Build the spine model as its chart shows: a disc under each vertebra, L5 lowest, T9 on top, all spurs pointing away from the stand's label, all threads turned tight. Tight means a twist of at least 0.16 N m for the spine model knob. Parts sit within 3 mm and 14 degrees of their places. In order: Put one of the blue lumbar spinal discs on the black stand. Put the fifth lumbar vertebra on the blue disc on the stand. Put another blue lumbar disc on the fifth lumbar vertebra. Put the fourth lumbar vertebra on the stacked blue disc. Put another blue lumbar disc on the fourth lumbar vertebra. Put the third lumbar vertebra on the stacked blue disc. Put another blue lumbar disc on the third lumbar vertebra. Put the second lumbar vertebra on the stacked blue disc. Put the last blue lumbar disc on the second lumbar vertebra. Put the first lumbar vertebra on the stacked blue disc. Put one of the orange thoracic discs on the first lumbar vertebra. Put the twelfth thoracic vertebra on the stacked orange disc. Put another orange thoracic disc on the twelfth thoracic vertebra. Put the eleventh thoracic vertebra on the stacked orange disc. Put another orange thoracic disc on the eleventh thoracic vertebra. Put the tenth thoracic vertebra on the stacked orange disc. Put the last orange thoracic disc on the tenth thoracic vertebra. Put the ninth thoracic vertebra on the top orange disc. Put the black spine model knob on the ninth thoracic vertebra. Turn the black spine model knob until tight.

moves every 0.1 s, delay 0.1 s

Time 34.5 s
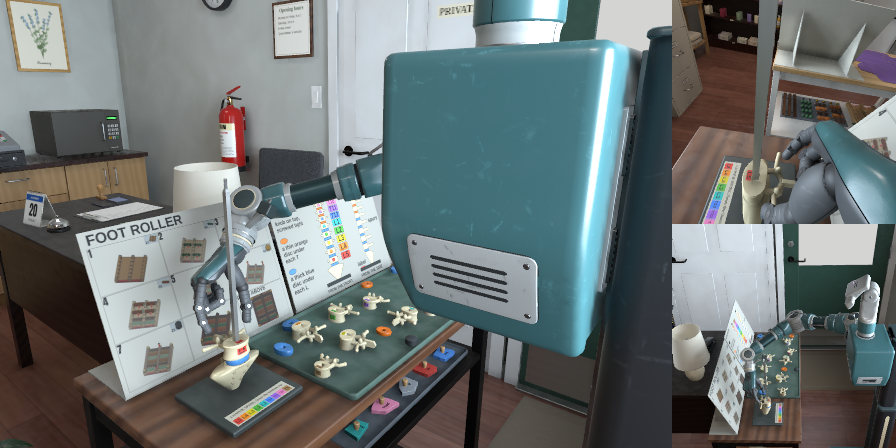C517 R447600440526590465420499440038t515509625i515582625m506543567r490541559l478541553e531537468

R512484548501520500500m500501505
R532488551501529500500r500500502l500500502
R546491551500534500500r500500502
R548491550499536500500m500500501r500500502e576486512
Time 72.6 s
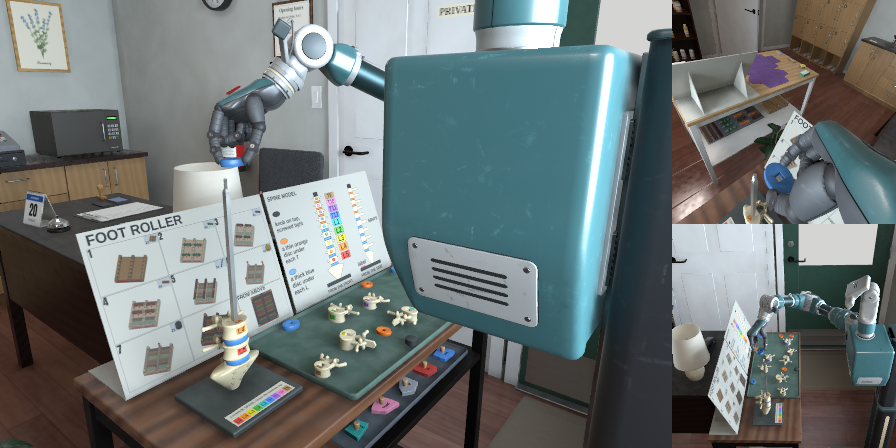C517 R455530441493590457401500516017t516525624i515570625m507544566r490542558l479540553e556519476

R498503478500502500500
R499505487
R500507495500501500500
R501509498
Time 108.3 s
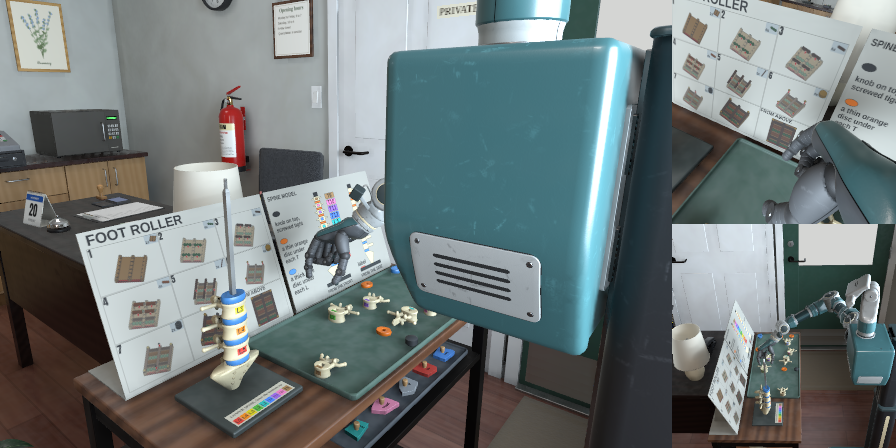C517 R490601488475590463418500557034t515513624i515580625m506544574r490540565l479539559e596530467

R528529542501504500500
R524524535501504500500
R518517524
R511511515500502500500
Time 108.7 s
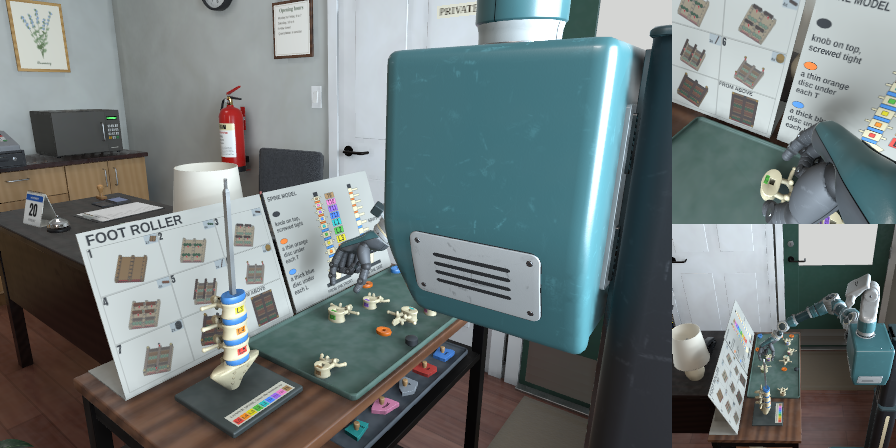C517 R502612505473590465421500561034t515513624i515580625m506544574r490540566l479539559e596533466

R505505506
hold
R500499499501500500500
hold
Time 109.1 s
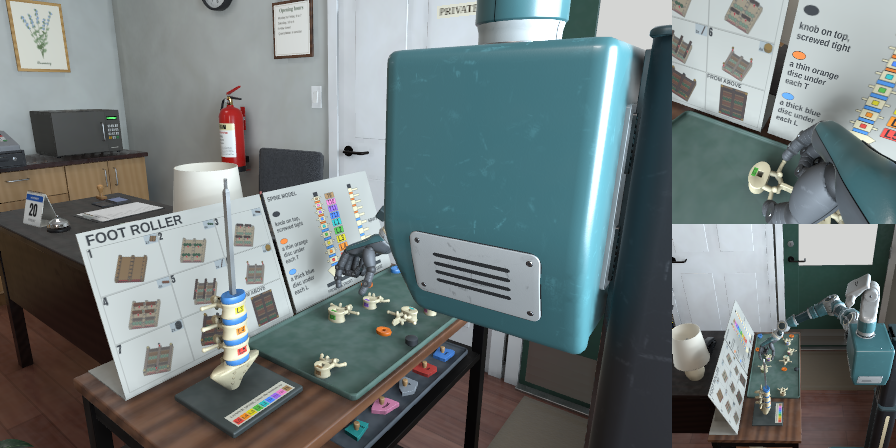C517 R504615508473590465422500562034t515513624i515580625m506544574r490541566l479539559e596535466

hold
R495503495
R490508492
R484515488
R482519488
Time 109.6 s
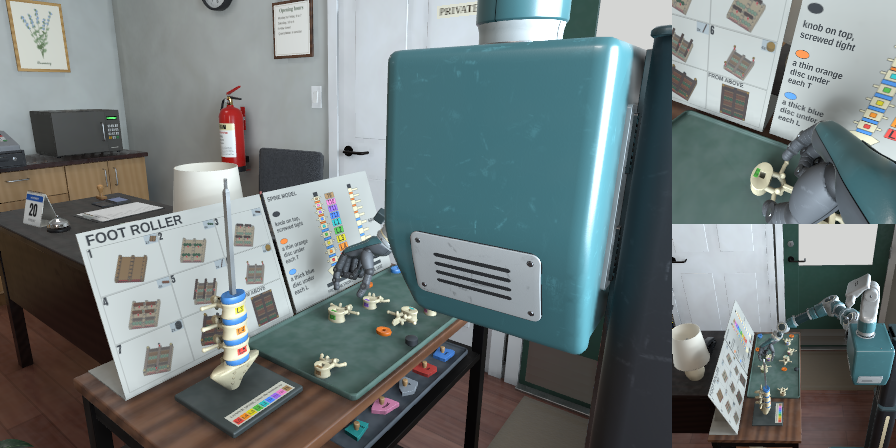C517 R502617506473590466422500562034t515513624i515580625m506544574r490541566l479539559e593538466

R487522490
R493521494
R498518497
R500512498
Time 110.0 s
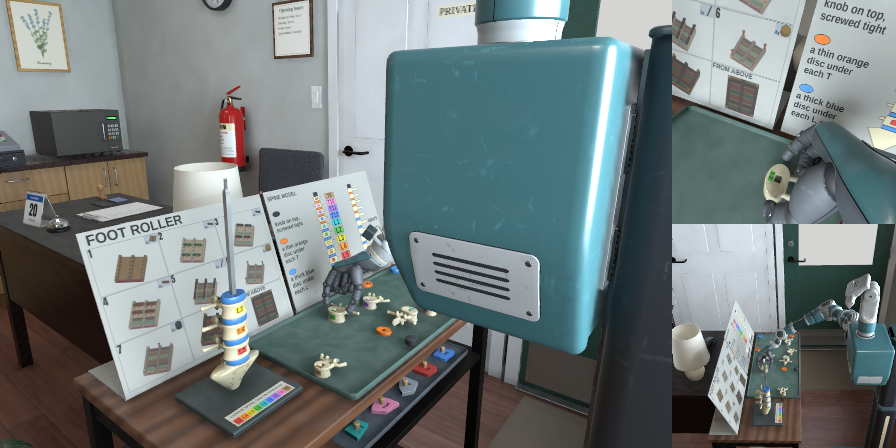C517 R497625503473590466422500562034t515513624i515580625m506544574r490541566l479539559e590543466

R500506499
hold
R500499498
Re499497502
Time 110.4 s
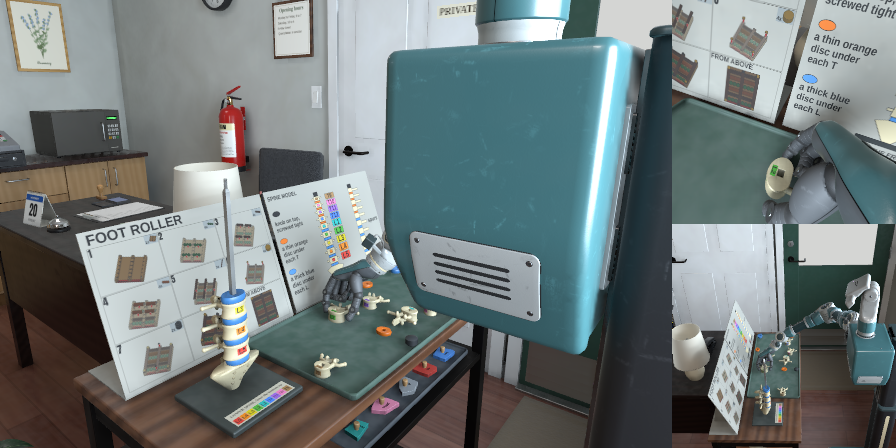C517 R497629503473590466422500562034t515513624i515580625m506544574r490541566l479539559e588545465

hold
hold
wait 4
R500498499
hold
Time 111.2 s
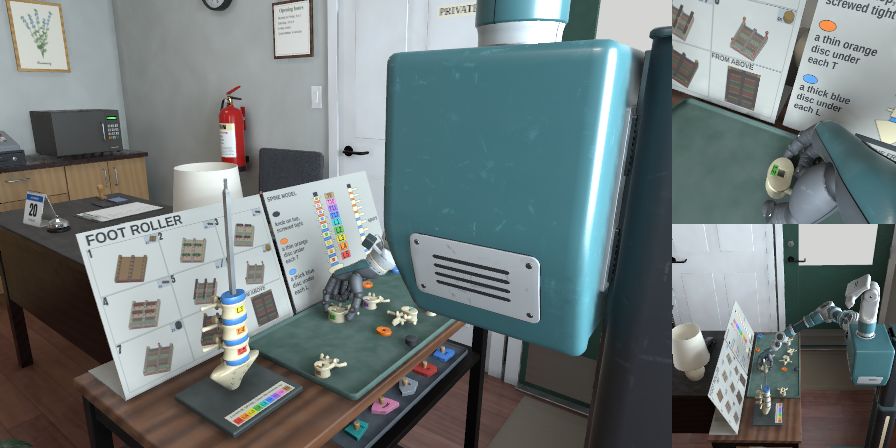C517 R497629503473590466422500562034t515513624i515580625m506544574r490541566l479539559e588544466

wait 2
Rt500505500i500495500
hold
Rt500505500i500495500
Rt500504500i500495500
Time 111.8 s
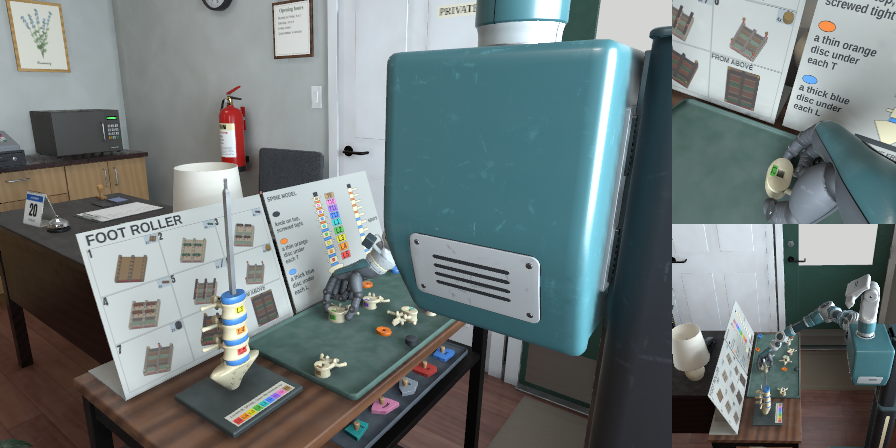C517 R497628503473590466422500562029t515516624i515577625m506544574r490541566l479539559e588544466

Rt500504500i500495500
Ri500499500
Rt500504499i501496499m500500499
Rt501509498i502490498m500500497r500500497l500500498
Rt501513497i502485497
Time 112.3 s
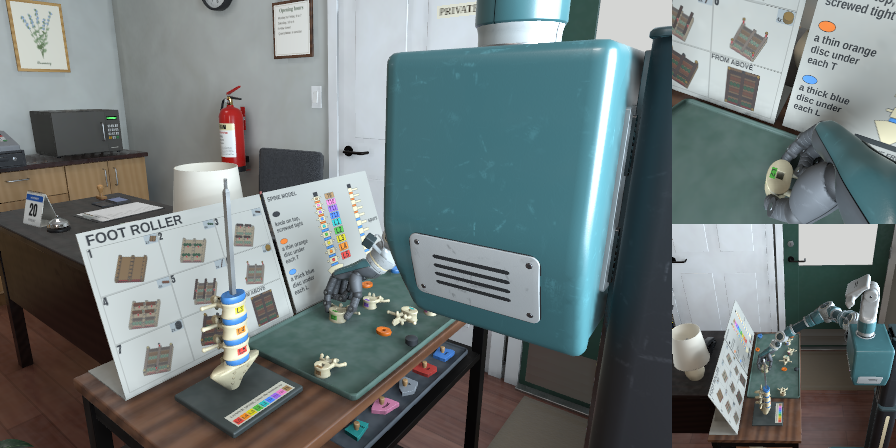C517 R497628503473590466422500562025t515519624i515574625m506544574r490541566l479539559e588544466

Rt501513498m500500497l501500497
R500495499t501514498m500500497r500500497l501501497
R500489498m500500497
R499477498m500500497r499500497l500500498
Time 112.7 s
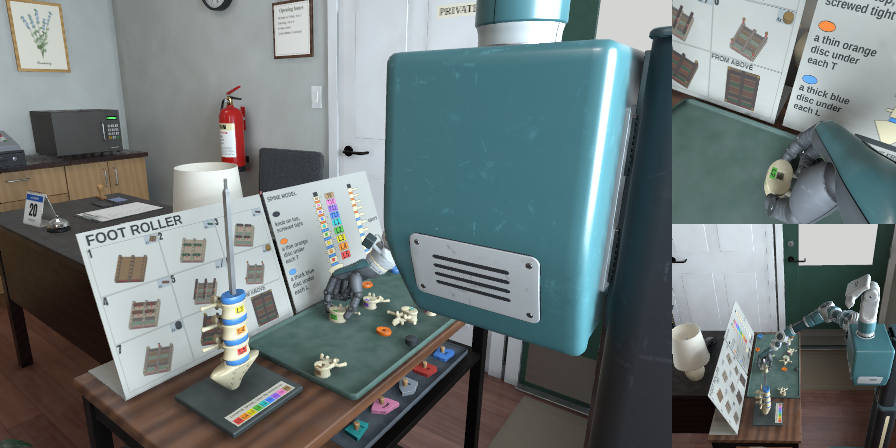C517 R497627503473590466422500562023t515520624i515573625m506544570r491540562l479539556e589543466

R498465496500499500500m500500497r499500497l500500498
R493455489500493500500
R484450477500485500500m500500497r500501497l500501498
R475447468500479500500
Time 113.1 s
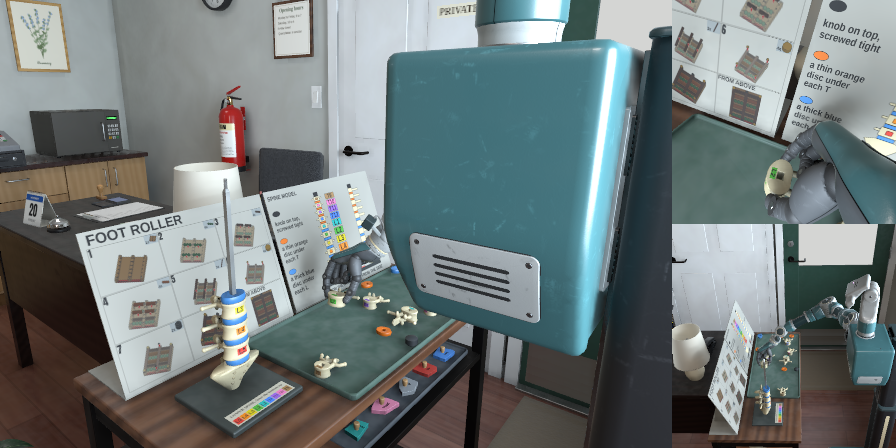C517 R496616502474590465420500560023t515520624i515573625m506544567r490540559l479540554e592537467

R472447464500476500500m500500497l500501498
R472446464500475500500e483493507
R474445464500475500500m500501498r500501499l500501499
R474444465500475500500
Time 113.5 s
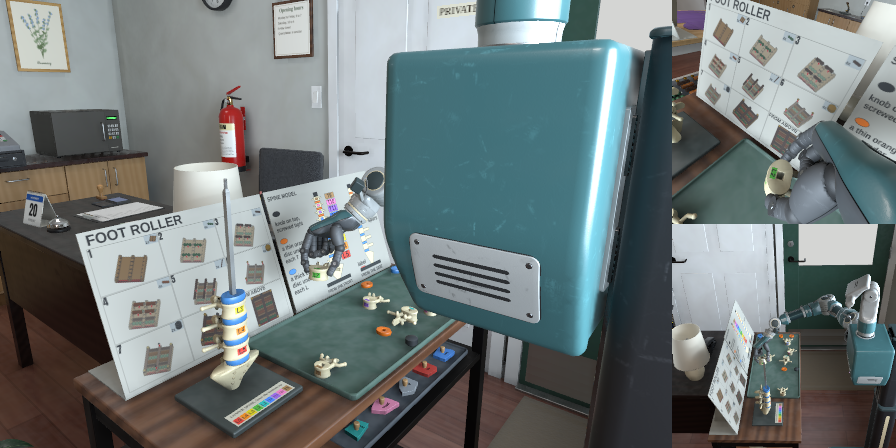C517 R484592488488590458404500528023t515520624i515573625m506544563r490541557l478541551e586532470

R475444465500475500500
R475443466500475500500t502514498r500501499
R475443467499475500500e457492507
R475443466499475500500e452487506
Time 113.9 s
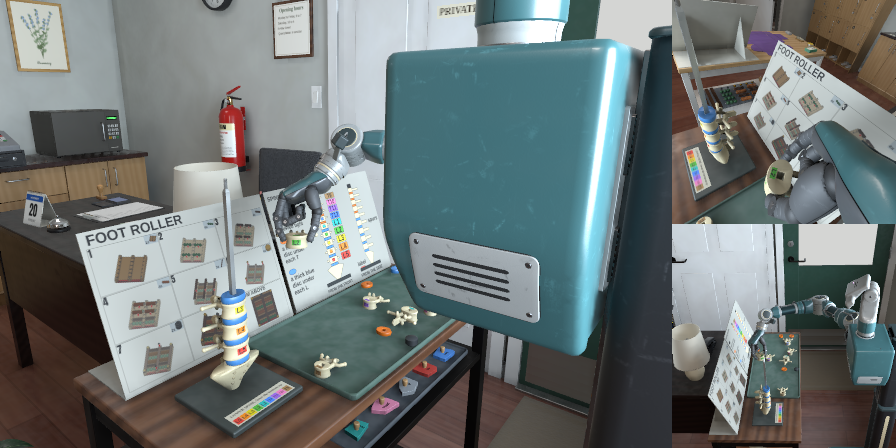C517 R475572476501590457400500497024t515520624i515573625m506545562r490542556l478542551e576531473

R475444466500475500500
R475444465500476500500
R475445465500476500500
R475450463500476500500
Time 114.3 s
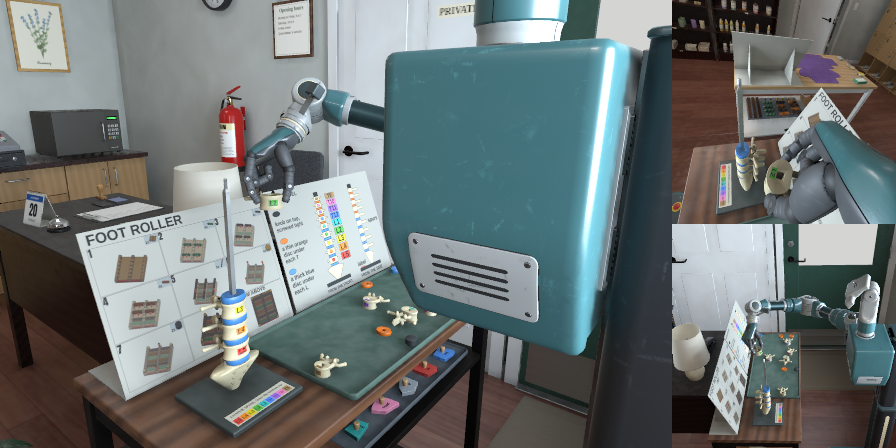C517 R464549464516590459407500463024t515520625i515573625m506545562r490543556l478542551e555525476

R473458460500476500500
R472469458500477500500e444478482
R473479458500479500500e448481479
R478488464500484500500
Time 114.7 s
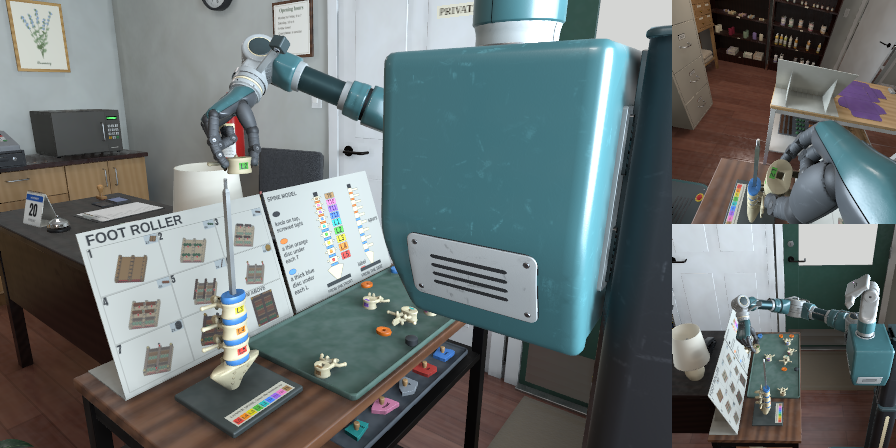C517 R453532449528590467425499434024t515520625i515573625m506545562r490543556l478542551e531517471

R485494473500489500500
R492498484500494500500
R497499493
hold
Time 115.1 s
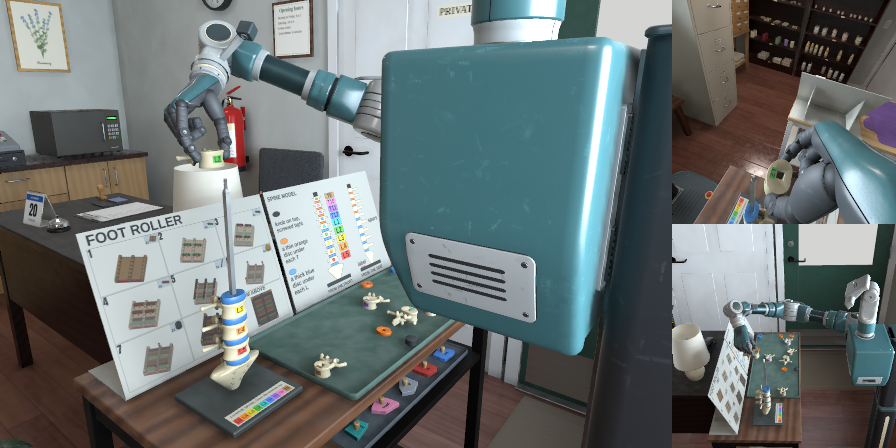C517 R446528439534590472437500422024t515520625i515573625m506545562r490543556l478542551e518514465

hold
hold
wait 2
R500500497
hold
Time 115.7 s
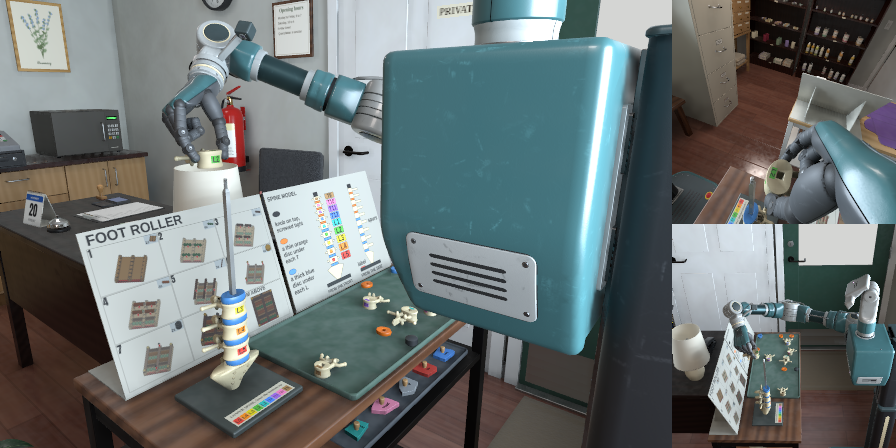C517 R445528438534590472438500422024t515520625i515573625m506545562r490543556l478542551e518514465

hold
R501500498
hold
R502500498
R507500494500501499500
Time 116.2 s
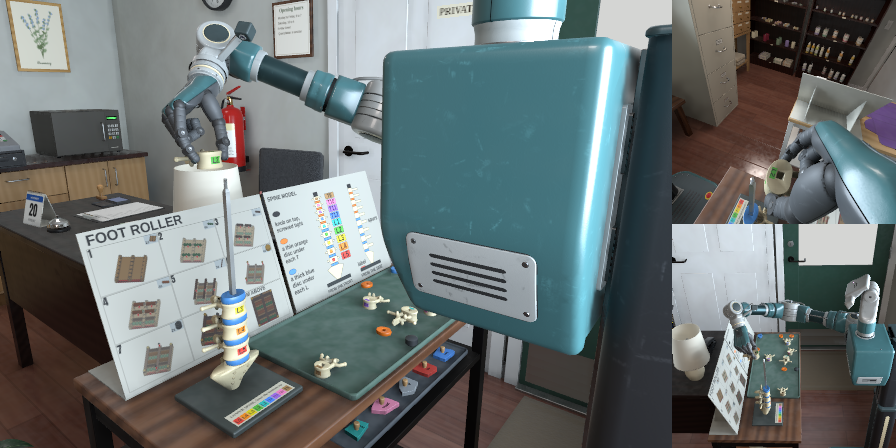C517 R445529438534590472438500422024t515520625i515573625m506545562r490543556l478542551e518514465

R513500490499503498500
R517501487498504497500
R516502487497504497500
R510505491498503498500
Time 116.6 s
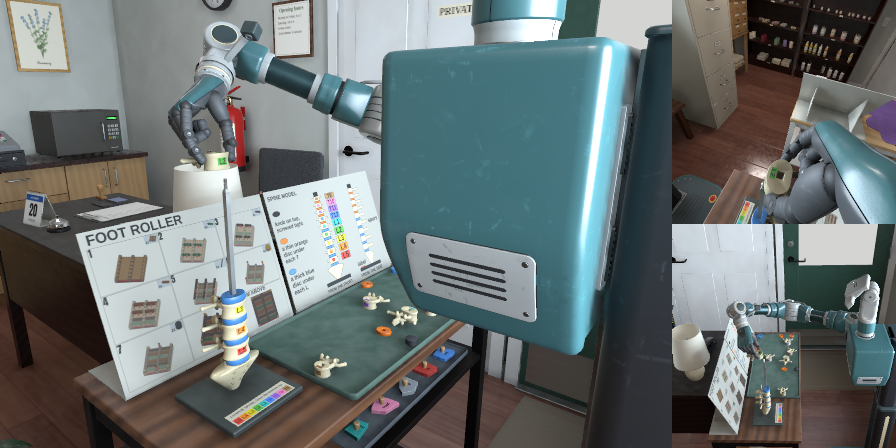C517 R450529434535588469435500424024t515520625i515573625m506545562r490543556l478542551e523517468

R504507495
R500509498
R500511498
R500512499
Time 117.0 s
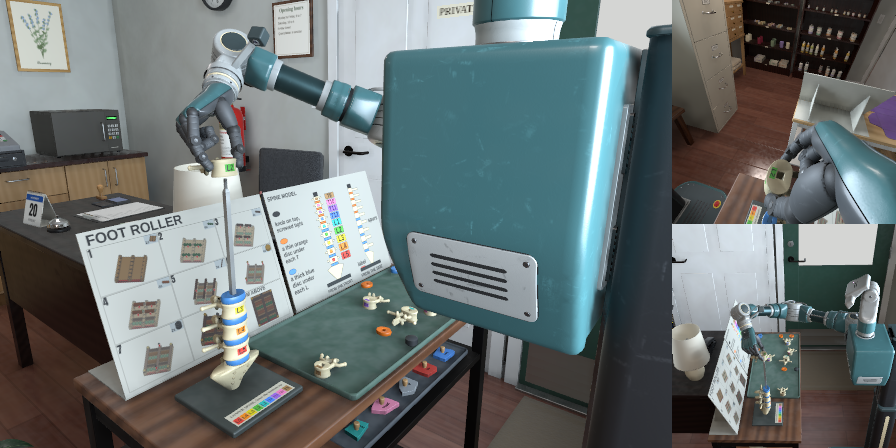C517 R452532433536587467433499426024t515520625i515573625m506545562r490543556l478542551e525519469

R501512499
R501513498
R500517498e504506501
R500527498
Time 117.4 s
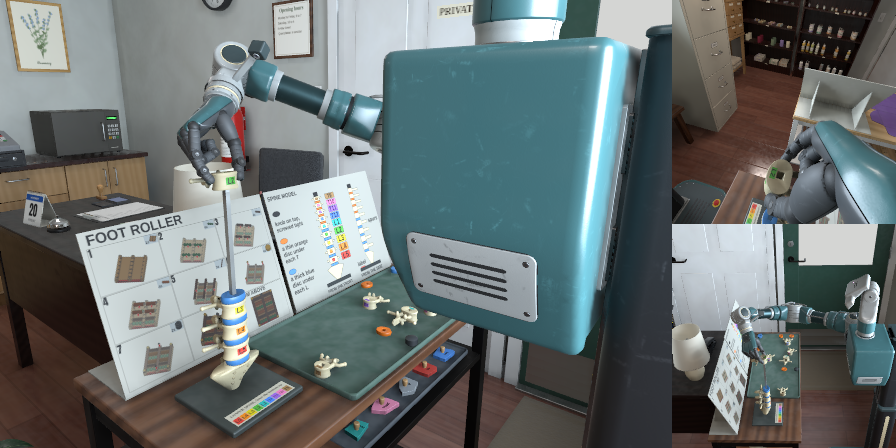C517 R452537433536587467433499426024t515520625i515573625m506545562r490543556l478542551e526522469

R500538498
R500548498
R499553498
R500554498e505524497
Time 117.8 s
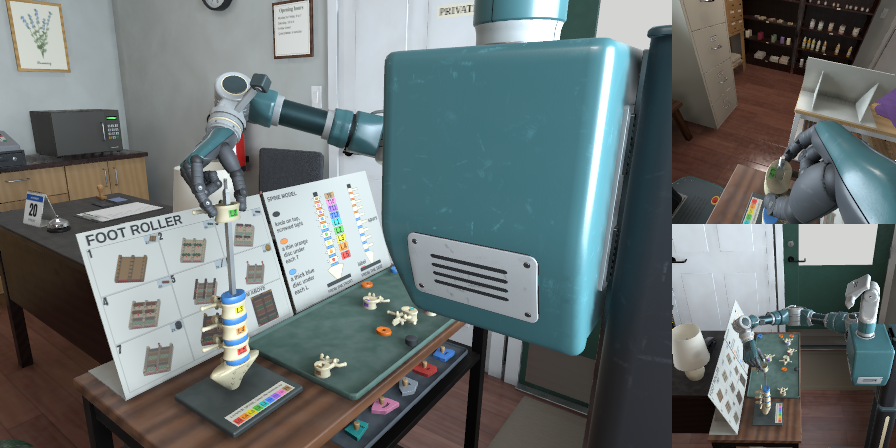C517 R452551433536587467433500426024t516520625i515573625m506545562r490543556l478542551e528528469

R500553498e504520497
R500545498e503519496
R500536498e501516496
R500524498
